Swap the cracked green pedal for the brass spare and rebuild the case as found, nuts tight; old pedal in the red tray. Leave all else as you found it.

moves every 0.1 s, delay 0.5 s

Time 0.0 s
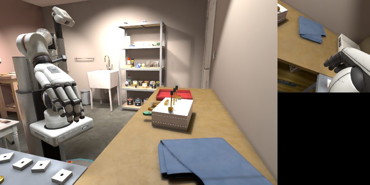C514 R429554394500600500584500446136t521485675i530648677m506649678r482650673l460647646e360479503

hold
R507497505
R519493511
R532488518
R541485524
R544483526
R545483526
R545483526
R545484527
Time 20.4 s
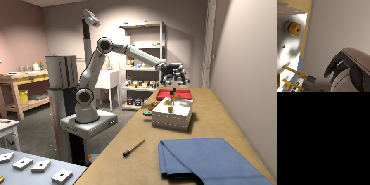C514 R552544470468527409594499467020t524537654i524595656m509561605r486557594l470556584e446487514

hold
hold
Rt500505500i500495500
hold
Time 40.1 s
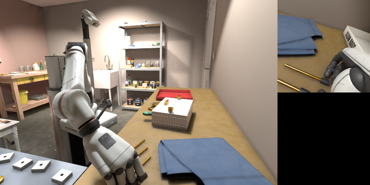C514 R491596354516597518577499437020t524537654i524596656m509562605r486558590l469556581e424497451

R500491501l501499501
hold
hold
hold
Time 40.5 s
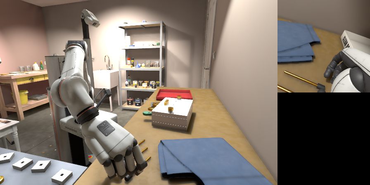C514 R490586354516597518577499436020t524537654i524596656m509562605r486557593l469556583e423495454

hold
Rt500499503i499502504
Rt500491512i497514515
Rt500474521i497534521
Rt499458518i499545514
Rt500458508i501535504
Rt497473500i501517498
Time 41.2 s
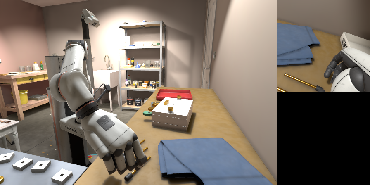C514 R491583354516597518577499437020t524537654i524596656m509562605r486557594l470555584e423494455

Rt498489498
hold
hold
R499497501t500503501i500498501
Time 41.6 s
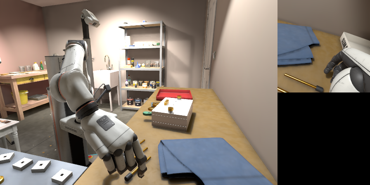C514 R491583354516597518577499437064t524511675i520631678m509562605r486557594l470555584e423494455

R500487502t500510501i500487502
R500474503t500516501i500481502
R503461507500501500500
R506455514500502501500t500511500i500489500
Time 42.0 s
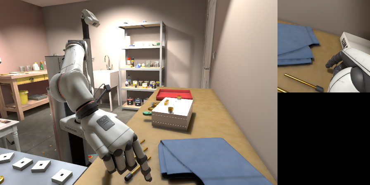C514 R491583354516597518577499437099t522485675i521648676m509562605r486557594l470555584e423494455

R512459526500504502500t500512500i500488500
R518468536499505502500t500514500i500488500
R522480544499506502500t500512500i500489500
R523490547499507502500t500511500i500488500
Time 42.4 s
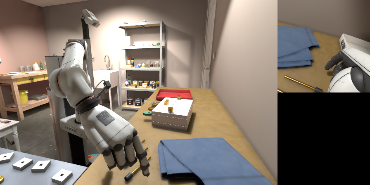C514 R491578354516597518577499437082t522495677i521635678m509562605r486557594l470555584e422493456

R525496549499508502500t500510500i500488500
R525498548499507502500t500510500i500488500
R525499549499507502500t500509500i500495500
R524499549500508503500t500509500i500495500
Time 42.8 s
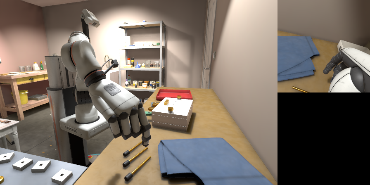C514 R496561364515597516573500432059t522511677i521619678m509562605r486557594l470555584e421486468

R524499548500508503500t500500499i500496500
R525499548499507502500t500507499i501487498m500500498r500500497l500501498
R525499548499507502500t500503500i500498500m499500501r499500500l500501500
R525498548500507502500r500500501l500500501
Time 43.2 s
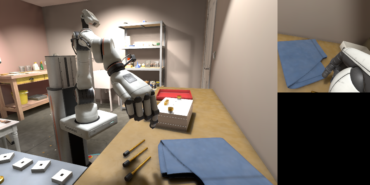C514 R507558385514598513565500424038t522524677i522605678m509562605r486557594l470555584e419480486

R525499548500508502500i500502500r500500501
R524499547500508502500t500508499i500491498m500500497r500501498l501500498
R524500548500508502500t499501500i499501500m501500500r500501500l501500500
R524500546500507502500m500500501r500500501
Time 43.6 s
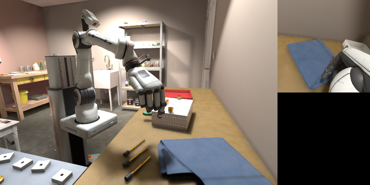C514 R518558406512599509555501417029t522530676i522597678m509562604r486557593l470555584e416478497

R525500547500507502500t500497501m500500502
R525499548500507502500
R525500548500507502500
R525500547500508503500
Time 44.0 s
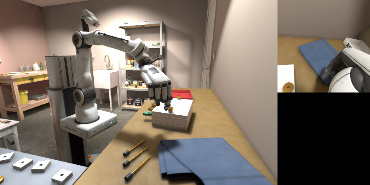C514 R529558427510599507545501411022t522535676i522595677m509562605r486557593l470556584e415478501

R524500546500508503500
R525500548501507502500
R524500548501507502500
R524500547500507503500
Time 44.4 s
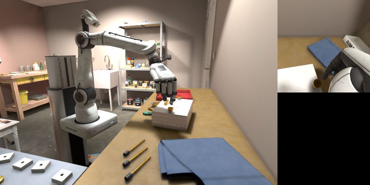C514 R540558447508600504534501406024t521535677i521598678m509562606r486557594l470556585e420478502

R524501546500507503500
R524501546500507502500
R521504541501506502500
R518507534501505502500
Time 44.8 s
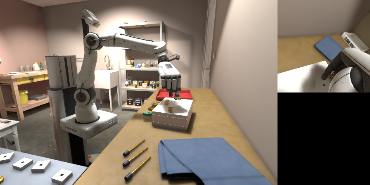C514 R551558468505600502522500403024t521535677i521598678m509562606r486557594l470556585e433481504

R510512518501503501500
R503516506
R499516500
R499513499
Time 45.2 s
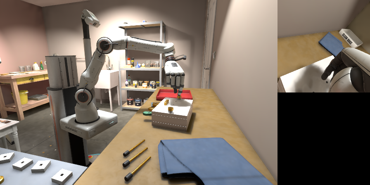C514 R562558489502600499511499401024t521535677i521598678m509562606r486557594l470556585e449488510

R499507499
hold
hold
hold
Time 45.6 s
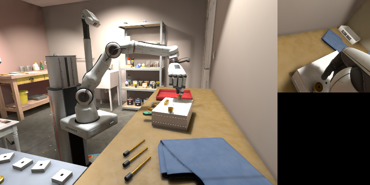C514 R567563499500600499505499400024t521535677i521598678m509562606r486557594l470556585e458494514

hold
R498499499
R498499498
R498499498
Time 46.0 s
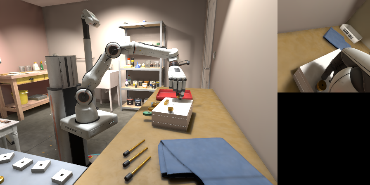C514 R567567499500600500506500400024t521535677i521598678m509562606r486557594l470556585e458494514

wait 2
Rt500504500i500498500
Rt500507500i500495500
hold
Rt500506500i500495500
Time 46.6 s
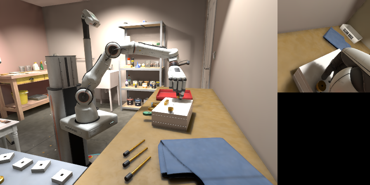C514 R567567498500600500506500400024t521535677i521598678m509562606r486557594l470556585e458494513

Rt500505500i500495500
Rt500505500i500495500
Rt500505500i500495500
Rt500503499i500497499
Rt501512496i502488496m500500497r500500497l500500498
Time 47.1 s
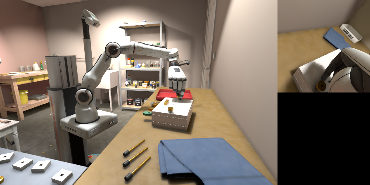C514 R567567498500600500506500400016t522541677i522594678m509562605r486557594l470556585e458494513

Rt501521493i503479493m500499495r500500496l500500496
R499499500500498500500t502525491i504476492r500500496l501500496
R499499499500484500500m500500495r500500496l501501496
R499499499500468500500m500500495r500500496l501501496
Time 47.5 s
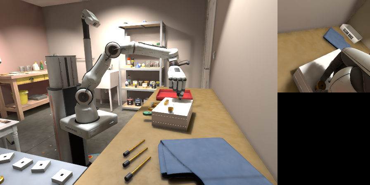C514 R567567498500600500506500400010t522545677i522590679m509562605r486557594l470556585e458494513

R499498499500459499500r500500496
R499498499501455499500t503525492m500500496r500501496l500501497
R499498499501456499500m500500496r500501496l500501497
R499499499501461498500
R499499499501464498500m500500496r499501496l500501497
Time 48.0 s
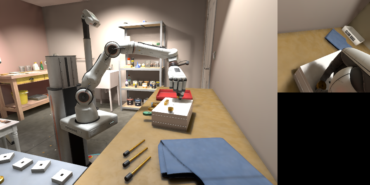C514 R567567498500600500516500401007t521546676i522588678m509561600r486557589l470556580e455492513

R500499499501470498500
R500499499501474499500m500501497r499502498l500501498
R500499500501476499500
R500499499501481499500t504525492m500502498r500502499l500501499
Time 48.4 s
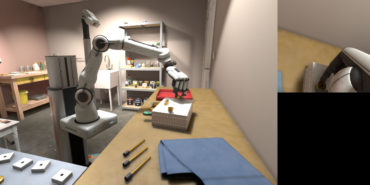C514 R567567498498600500572501430008t521546676i523588678m509562595r486558584l470557576e440483508

R500499499501490499500
hold
hold
R499499500500500500500
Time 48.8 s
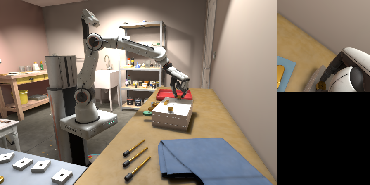C514 R567567498499600499596501471008t521545676i523587678m509562590r486559581l469559573e433481505

hold
hold
hold
hold
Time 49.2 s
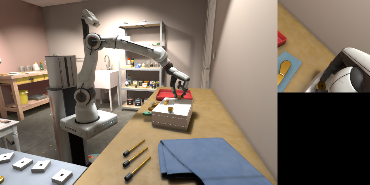C514 R567567498500600499599500489009t522545677i523587678m509564589r486560580l469560572e433481503

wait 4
Rt501513497i501489497
Rt500499500i500499500
Ri500501500
Rt500499500i500502500
Rt500499500i500502500
Rt501498500i500502500r501500500l499500500
Rt501491500i500508500m500498506r501499502l500498504
R498499499t500491500i499508500m500499506r500497509
Rm499499512l502497508
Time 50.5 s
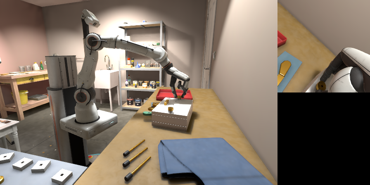C514 R567567498500600499599500489012t521543677i522589678m509564589r486560580l469560572e433481503

Rt499498500i499503500m499499510r499499505l501499503
Rm500500503r500500503l502497505
Rm500500503r500500503l501498504
R494499504501502499500m500500503
R486499513501505499500m500500503r500500503
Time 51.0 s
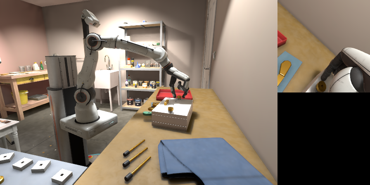C514 R567567498500600499599500489023t522535677i522596678m509562593r487559583l468558575e433481503

R482498518500507499500m500501503r500500503l500501502
R484498516499508500500
R484499510500508501500i500497500
R483500505500508501500i500495500
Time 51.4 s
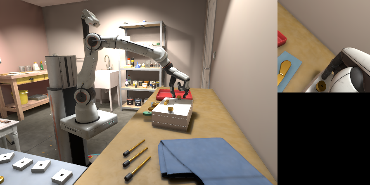C514 R567567498500600499599500489026t521533677i521600678m509562600r486557590l470555582e433481503

R483499499500508500500
R485499493500508500500i500495499
R490498488500508501500
R495499485500508501500i500500499
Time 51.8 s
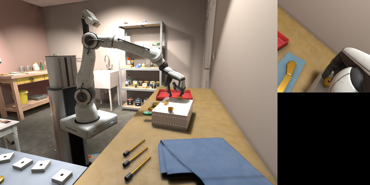C514 R561567505501600500598499479028t521533677i521603678m509562605r486557594l470555584e426479505

R501499485500508501500i499502500
R507499487499508500500i499504501
R513500491499508500500
R516500496500508500500i499505501
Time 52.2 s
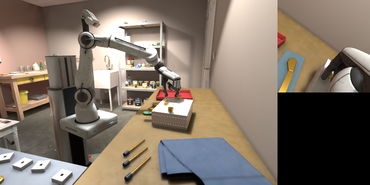C514 R555567505501600500594499467025t521533677i522597678m509562605r486557594l470555585e420478506

R519500501500507500500i500506501
R518499508500507500500
R515500515499507500500i501503501
R510500519499507500500i501500500
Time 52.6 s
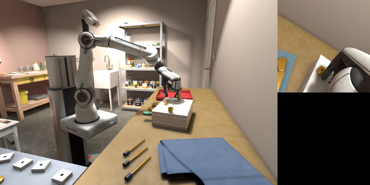C514 R555567499501600500590499456024t521533677i521595677m509562605r486557594l470555585e422478505

R504500520500507500500i501497500
R499499519500507500500i500495499
R493499517500507500500i500494499
R488499513500508500500i500493499
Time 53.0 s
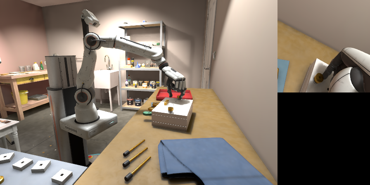C514 R562567498500600500583500445028t521533677i521602678m509562605r486557594l470555585e430480506

R484499507500508500500i500493499
R483499502500508500500i500494499
R485499495500508500500
R488499490501508500500i500501500
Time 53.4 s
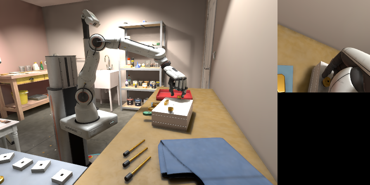C514 R565567506500600500576500435029t521533677i521605679m509562605r486557594l470555585e436482509

R493499487501508501500
R500499485500507501500i499502501
R506499485499508501500
R511500486500508501500i499505501
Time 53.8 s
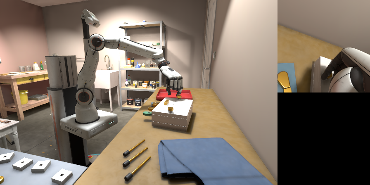C514 R559567510501600500568499427025t521533677i522597678m509562605r486557594l470555585e433481510

R517500491500507500500
R520500497500507500500i500506500
R521499505500507500500
R518500510499507500500
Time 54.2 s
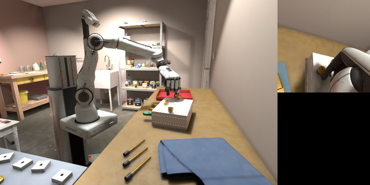C514 R556567505501600500559500419024t521533677i522595677m509562605r486557594l470555585e433481510

R513500514499507499500i501496500
R508500517500507499500i501494500
R502499518501507500500i501493499
R496499518501508500500i501491499
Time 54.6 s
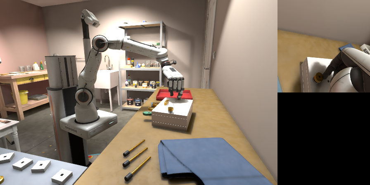C514 R562566501500600501548500412028t521533677i520602679m509562605r486557594l470555585e441484511

R490499515500508500500i500491499
R486499510500508500500i500494499
R485499503500508500500i499499500
R485499497500507501500i499502500
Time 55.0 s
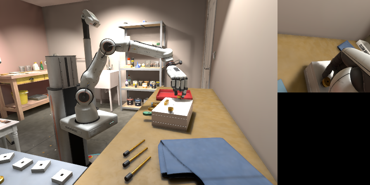C514 R569567506501600500537499407029t521533677i521606679m509562605r486557594l470555585e451489514

R484499492500508501500
R483499487500508501500i499502500
R488499482500508500500
R500499478500508500500i500501500
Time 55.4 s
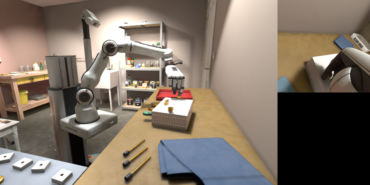C514 R566567512501600500526500403025t521533677i522596678m509562605r486557594l470555585e452490517

R513499476500506501500
R524499479
R522498485
R511499493
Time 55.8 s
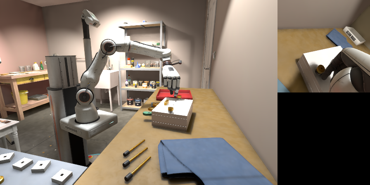C514 R559567509500600500514500401026t521533677i521598678m509562605r486557594l470555585e450489516

R501498499500500499500
hold
hold
hold
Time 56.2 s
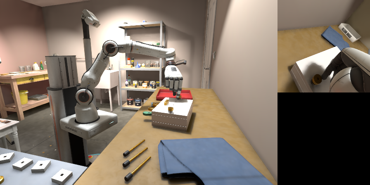C514 R564566500500600500506500400026t521533677i522599678m509562605r486557594l470555585e455492514

R505500510
R510501520
R511502521
R507501517
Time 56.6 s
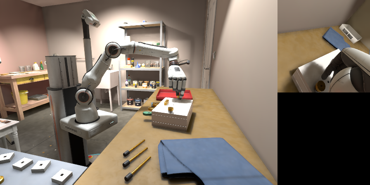C514 R567566498500600500505500400026t521533677i522599678m509562605r486557594l470555585e458494513

R501500517i500494500
R495499517i500493499
R490499515i500493499
R485499510
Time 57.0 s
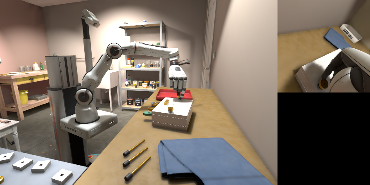C514 R569567502500600500506500400028t521533677i521602678m509562605r486557594l470555585e461496515

R482499505
R482498500i499501500
R484499494i499502501
R486499489
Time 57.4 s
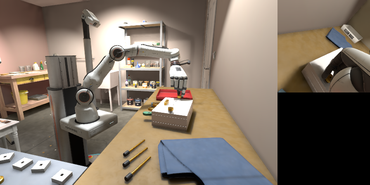C514 R571567510500600500506500400027t521533677i522600678m509562605r486557594l470555585e463498518

R492499484i500502500
R497499482
R504499483
R509499485
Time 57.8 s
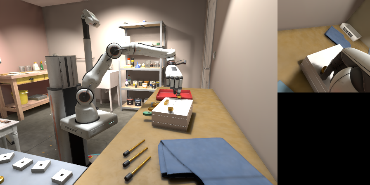C514 R565567513501600500506500400025t521533677i522597678m509562605r486557594l470555585e458494518

R514499489i500505501
R519499494
R517499501
R515499507i501496500
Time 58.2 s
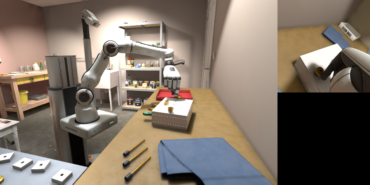C514 R561567507500600500505500400025t521533677i522596678m509562605r486557594l470555585e454491516

R511499512i501494499
R507499516i501492499
R500499518i501491499
R494499518i501490499
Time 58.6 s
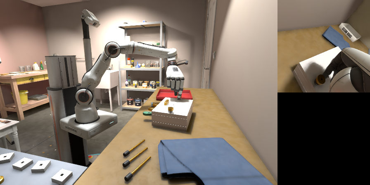C514 R566567502500600500505500400029t521533677i520604679m509562605r486557594l470555585e458494515

R489499515i500492499
R485499510i499496499
R483499505i499501500
R482498499i499504500
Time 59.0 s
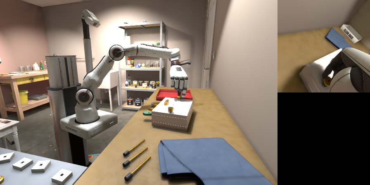C514 R572567506500600500505500400029t521533677i522605679m509562605r486557594l470555585e463498517

R484499493
R487499488
R493499484
R499499482
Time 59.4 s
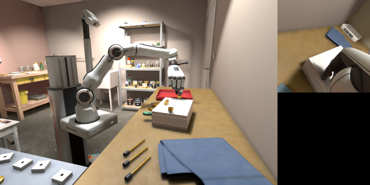C514 R568567512500600500506500400024t521533677i522595678m509562605r486557594l470555585e461496519

R505499484i499503501
R510499485i500504501
R514498483
R514498482
